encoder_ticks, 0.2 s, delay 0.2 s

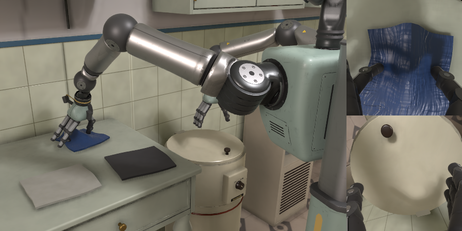R joints 107 -7 -128 60 -62 34 70, 623 20 851, 0 0 -100, 0 100 0, 126, tips 0 -75 145, 23 74 147, 0 74 147, -23 74 147. L joints -53 133 14 73 -39 21 -121, 625 597 871, 26 16 -95, 51 -86 0, 74, tips 0 52 146, 23 -93 137, 0 -40 147, -23 -96 135. Torso joints 648. Camera -634 701 1393, 87 -34 -34, -37 -93 0
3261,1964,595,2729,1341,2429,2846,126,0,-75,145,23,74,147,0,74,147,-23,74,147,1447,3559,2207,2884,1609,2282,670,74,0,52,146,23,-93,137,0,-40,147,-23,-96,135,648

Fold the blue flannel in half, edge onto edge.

3261,1962,595,2727,1341,2431,2845,126,0,-75,145,23,74,147,0,74,147,-23,74,147,1440,3559,2207,2881,1610,2283,672,33,0,30,143,23,-89,139,0,-19,143,-23,-86,142,648
